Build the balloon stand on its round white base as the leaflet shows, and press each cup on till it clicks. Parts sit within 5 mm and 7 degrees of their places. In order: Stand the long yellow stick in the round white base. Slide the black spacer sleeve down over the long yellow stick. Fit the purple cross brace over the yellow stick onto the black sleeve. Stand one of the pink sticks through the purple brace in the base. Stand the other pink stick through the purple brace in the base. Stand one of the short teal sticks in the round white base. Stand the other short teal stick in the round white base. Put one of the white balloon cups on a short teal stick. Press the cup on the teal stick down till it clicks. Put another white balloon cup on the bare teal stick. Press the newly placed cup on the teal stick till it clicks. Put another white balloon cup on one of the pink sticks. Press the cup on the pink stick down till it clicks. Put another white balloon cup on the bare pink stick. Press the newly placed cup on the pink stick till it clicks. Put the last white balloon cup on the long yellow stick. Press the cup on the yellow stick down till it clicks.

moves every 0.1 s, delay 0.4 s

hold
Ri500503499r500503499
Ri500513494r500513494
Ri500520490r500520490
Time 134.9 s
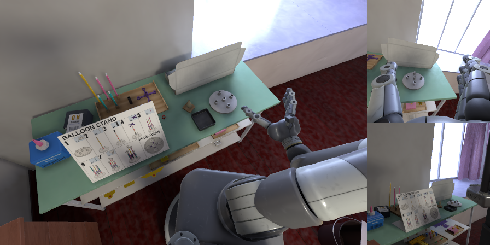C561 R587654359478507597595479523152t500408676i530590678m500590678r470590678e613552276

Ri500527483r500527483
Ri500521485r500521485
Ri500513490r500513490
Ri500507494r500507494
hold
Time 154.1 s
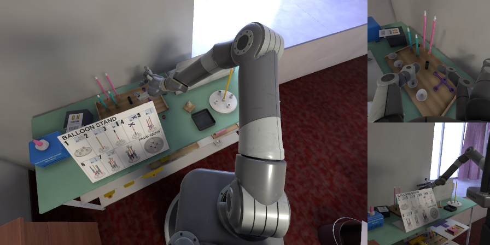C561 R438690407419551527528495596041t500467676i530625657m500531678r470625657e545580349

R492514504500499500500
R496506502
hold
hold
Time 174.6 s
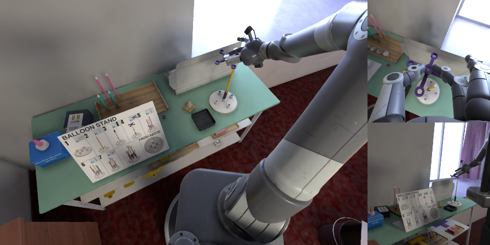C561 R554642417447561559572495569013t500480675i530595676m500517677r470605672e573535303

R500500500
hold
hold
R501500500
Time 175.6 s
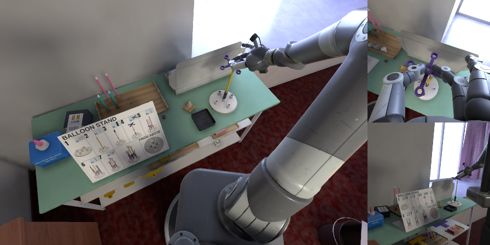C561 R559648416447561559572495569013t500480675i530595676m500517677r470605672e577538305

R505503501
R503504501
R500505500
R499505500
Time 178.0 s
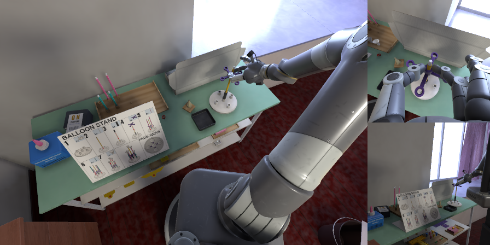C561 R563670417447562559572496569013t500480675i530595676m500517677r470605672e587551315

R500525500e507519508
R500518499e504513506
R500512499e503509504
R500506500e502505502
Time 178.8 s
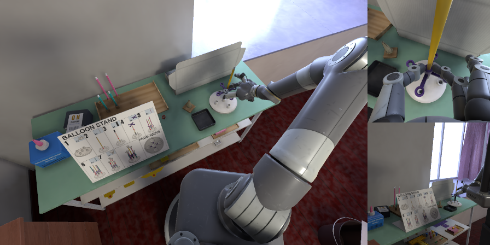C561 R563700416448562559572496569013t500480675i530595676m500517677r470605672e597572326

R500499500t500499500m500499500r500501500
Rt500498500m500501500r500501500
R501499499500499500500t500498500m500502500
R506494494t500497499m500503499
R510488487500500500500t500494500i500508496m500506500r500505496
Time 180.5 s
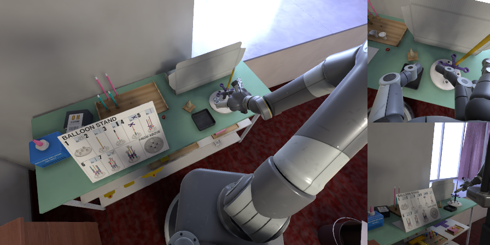C561 R545682389456562564580496560032t500471676i530623658m500527678r470623659e589548310

R449491514500499500500
R449491516501498500500
R449492517501498500500
R450492517500498500500
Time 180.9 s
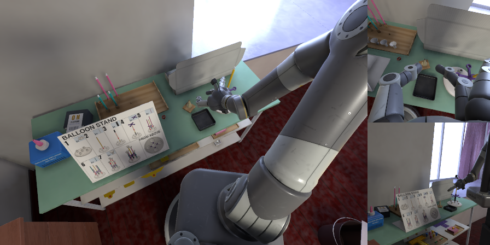C561 R522677388458563565582496557033t500471676i530625657m500527678r470624657e572541313

R450492517501498500500e468502509
R450492516501497500500e468503509
R449492513501497501500e469503507
R449491510502497501500e470503505
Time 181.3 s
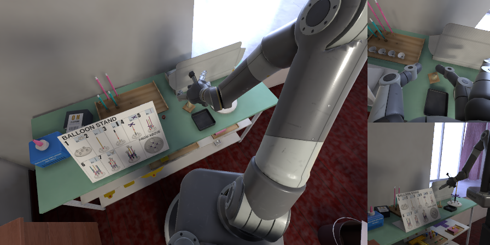C561 R499673395456562565581495559033t500471676i530624657m500527678r470624657e559541318

R449490505502497501500
R447490501502497501500
R447493499502497502500
R447496500502497502500
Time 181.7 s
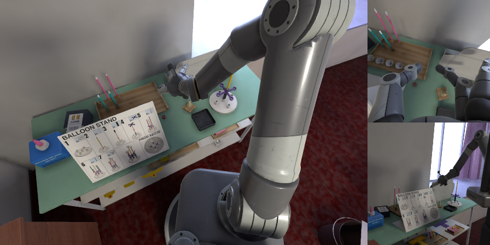C561 R477670401453562563578496562033t500471676i530624657m500527678r470624657e545542322

R448500503502497502500
R448502506503497502500
R448506509502496501500
R449508512502496501500
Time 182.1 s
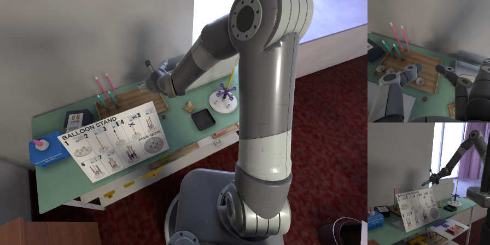C561 R453666403449559563575495566033t500471676i530624657m500527678r470624657e532544324

R451511516502497502500
R454512517501497501500e470528511
R461512516501498501500e473526508
R469511514501498501500e479524508
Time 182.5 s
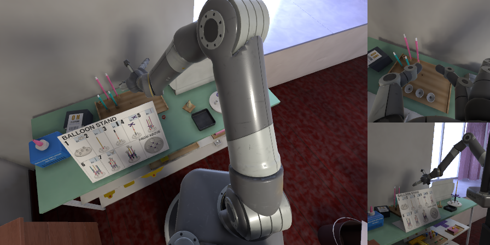C561 R430667405444556561572495570033t500471676i530624657m500527678r470624657e519551328

R480510511e486520507
R489508509
R496504505
hold
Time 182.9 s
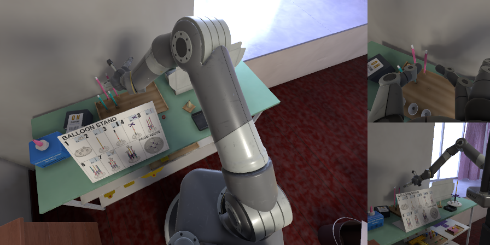C561 R409672412441554560569495573033t500471676i530624657m500527678r470624657e507563332

hold
R501500500
hold
hold
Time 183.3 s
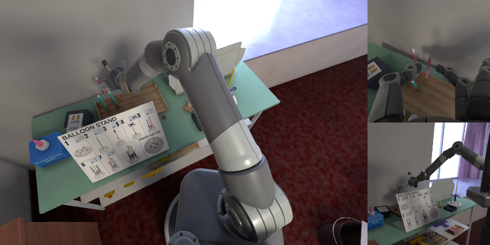C561 R402676416440554559568495573033t500471676i530624657m500527678r470624657e502569334

hold
R496504505501500500500t500505500m500496500
R490509511
R488512513t500505500m500496500
R489511512t500505500m500496500
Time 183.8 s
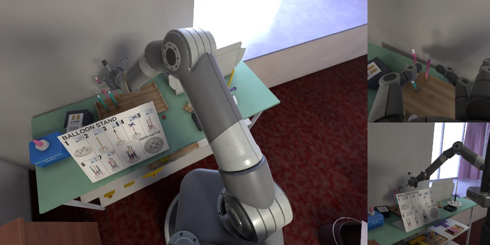C561 R403676416440554559568495573033t500471676i530624657m500527678r470624657e502570334

R491508509t500505500m500496500
R493506506t500505500m500496500
R497503503t500505500m500496500
R500501501t500505500m500496500
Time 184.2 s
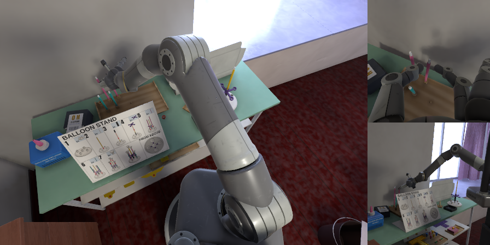C561 R399680420440553560568495573024t500476676i530624657m500523678r470624657e499575336

Rt500505500m500496500
Rt500505500m500496500
Rt500505500m500496500
R500498500t500505498m500492497r500499501
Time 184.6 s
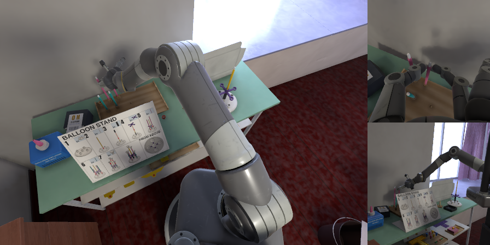C561 R396682423440553560568494573013t500482676i530624657m500518678r470624657e497580337

R501489500t500514493i500497503m500477489r500495505
R501479500t500523487i500493506m500463479r500493506
R506472499500501501500t500525485i500491508m500461476r500492506
R513471498500502500500t500525486i500492506m500460476r500492506
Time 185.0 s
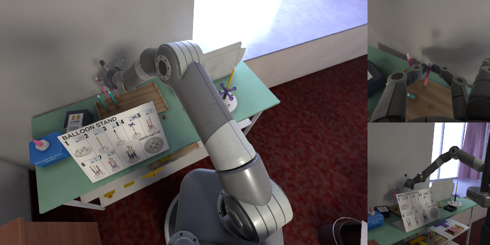C561 R396682423440553560568494573007t500486676i530624657m500516679r470624657e497580337

R526471497500503500500i500491506r500492506
R538471495500504500500t500524487i500494504r500492505
R546474494500505500500r500492505
R549477494500506500500i500502498r500492505
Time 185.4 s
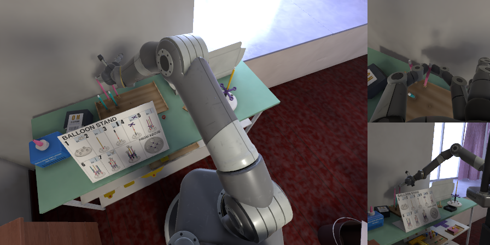C561 R398672422440553560569495573003t500488675i530617664m500514677r470616664e498574335

R550481494500507500500r500492505
R551484494500507500500r500492504e521472482
R552487493499507500500e520475482
R552490493499507499500e521478484
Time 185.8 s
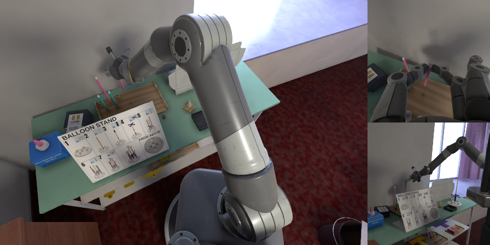C561 R415661420444552565573495568003t500488675i530604673m500514677r470606670e507559330

R553493494500508499500r500497501
R554495495500507500500
R554496496500507500500
R554496498500506500500
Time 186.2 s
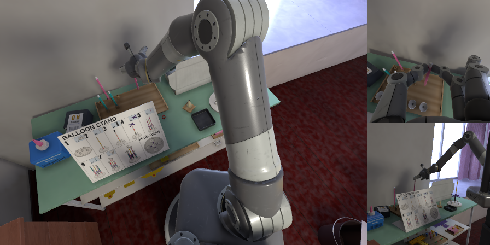C561 R438654417451552570580495560003t500488675i530602674m500514677r470598675e518546323

R553495500500505500500
R554494503500505500500
R553490506500504500500
R552488508500503500500
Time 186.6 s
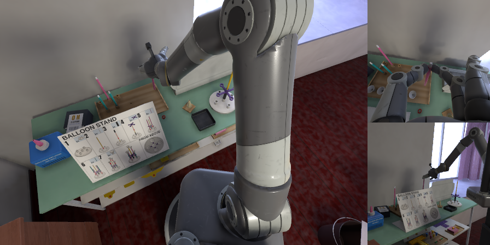C561 R461651415459552575586495551003t500488675i530602674m500514677r470595676e528539317

R552488510
R551488512499501500500
R552489512499501500500e528498490
R552491512500501500500e530500492
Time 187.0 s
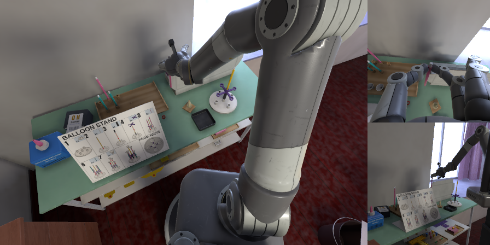C561 R485648417464552578589495545003t500488675i530602674m500514677r470595676e540535312

R552495511
R554499510
R555503508500501500500
R553505507
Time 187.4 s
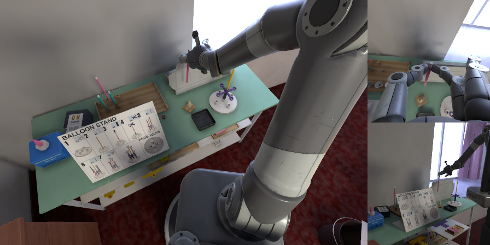C561 R508643422466553578590495543003t500488675i530602674m500514677r470595676e553532307

R551509505
R550512505500501500500e535515498
R544514503500502501500
R534515502500502501500
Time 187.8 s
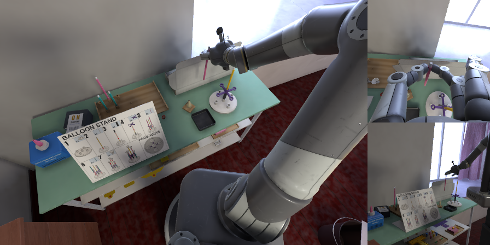C561 R532643426467553578591495542003t500488675i530602674m500514677r470595676e570535305

R522514501500502500500
R512511501
R503506501
hold
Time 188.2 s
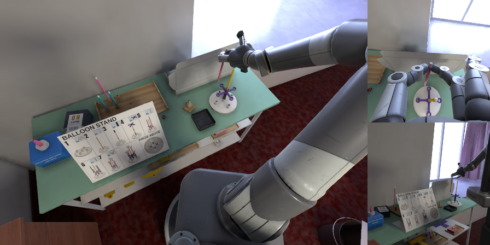C561 R552648428468553579591495540003t500488675i530602674m500514677r470595676e585542304

hold
hold
R500500500
hold
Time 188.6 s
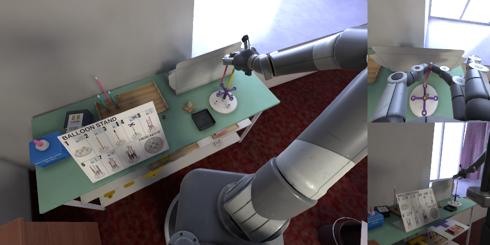C561 R557652428469553579592495539003t500488675i530602674m500514677r470595676e590545305

hold
R501501500
R501503500
R501505500
R501506500
R500505500
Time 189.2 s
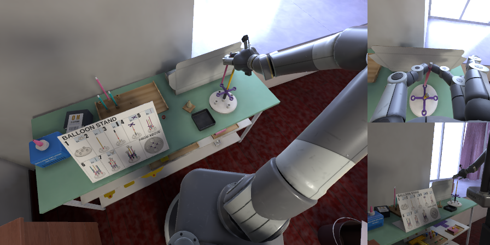C561 R557652428469553579592495539003t500488675i530602674m500514677r470595676e590545305

R500505500
R500505500t500523488i500506496m500459475
R500506500
R500506500
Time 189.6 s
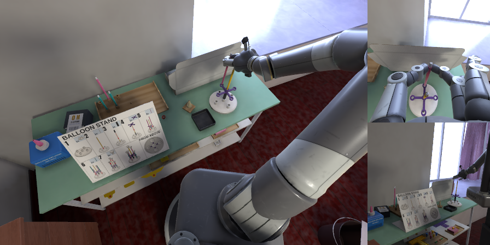C561 R557655428469553579592495539003t500488675i530602674m500514677r470595676e590546306

hold
hold
hold
R499508499501500499500
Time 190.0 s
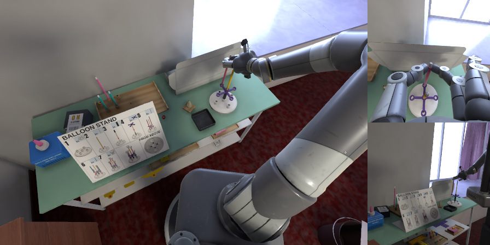C561 R557657428469553579592495539003t500488675i530603674m500514677r470595676e590547308

R497516499
R496522499500500498500
R497523499
R498522499501500499500
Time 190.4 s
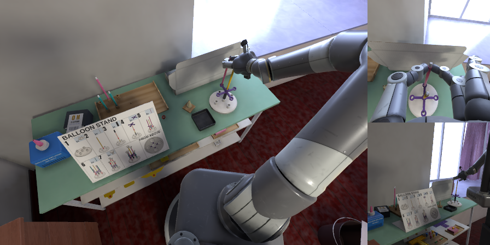C561 R557658429470553579592495539003t500488675i530603674m500514677r470595676e590548308

R500518500
R500511500
hold
hold
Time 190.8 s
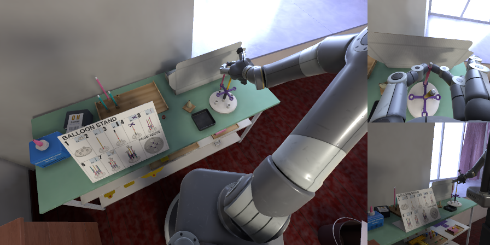C561 R556667428470553580592492539003t500488675i530603673m500514677r470595676e589551314

hold
hold
R500501500499500500500
R500503500
